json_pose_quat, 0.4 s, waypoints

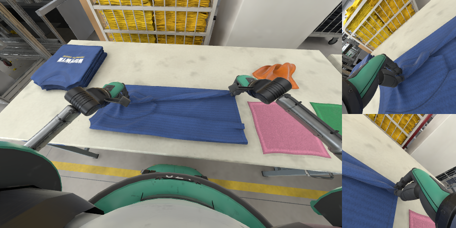R 525 -251 837, 20 1 -98, 98 0 20, 0, tips 15 38 125, 22 52 126, 5 51 126, -12 47 122, -28 49 109. L 426 251 850, 18 -1 -98, -98 -2 -18, 0, tips 16 -37 125, 22 -52 126, 6 -49 126, -12 -47 122, -27 -49 109. Base. Head 6 53. Camera 128 7 1272, 49 6 -87, 10 -100 -1
{"right": {"position": [0.525, -0.251, 0.837], "rotation": [0.067, 0.705, 0.703, 0.072], "gripper": 0.000, "thumb": [0.015, 0.038, 0.125], "index": [0.022, 0.052, 0.126], "middle": [0.005, 0.051, 0.126], "ring": [-0.012, 0.047, 0.122], "little": [-0.028, 0.049, 0.109]}, "left": {"position": [0.426, 0.251, 0.850], "rotation": [0.063, -0.709, 0.699, -0.068], "gripper": 0.000, "thumb": [0.016, -0.037, 0.125], "index": [0.022, -0.052, 0.126], "middle": [0.006, -0.049, 0.126], "ring": [-0.012, -0.047, 0.122], "little": [-0.027, -0.049, 0.109]}, "base": [0.000, 0.000, 0.000], "head": [0.099, 0.919]}

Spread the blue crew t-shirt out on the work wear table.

{"right": {"position": [0.525, -0.251, 0.834], "rotation": [0.070, 0.704, 0.702, 0.076], "thumb": [0.019, 0.073, 0.107], "index": [0.019, 0.030, 0.117], "middle": [0.005, 0.042, 0.121], "little": [-0.027, 0.050, 0.109]}, "left": {"position": [0.424, 0.251, 0.838], "rotation": [0.065, -0.709, 0.699, -0.069], "gripper": 0.001, "thumb": [0.019, -0.071, 0.108], "index": [0.019, -0.033, 0.117], "middle": [0.005, -0.038, 0.120], "ring": [-0.012, -0.048, 0.122], "little": [-0.028, -0.049, 0.109]}}
